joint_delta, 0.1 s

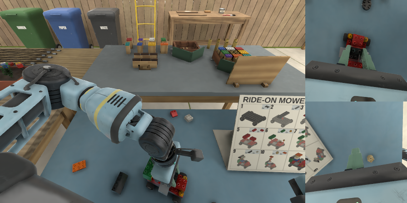R joints 124 68 -107 136 83 -81 -33, 359 -281 862, 0 -1 -100, -98 -20 0, 0. L joints 113 27 -104 122 76 -60 3, 362 13 821, -2 -31 -95, -100 8 0, 31. Torso joints 389. Base. Head 20 43. Camera 197 28 1298, 69 25 -68, 34 -94 0

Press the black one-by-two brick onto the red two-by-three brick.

R501499501499501499499501 L496496493497490497505470 B500500500
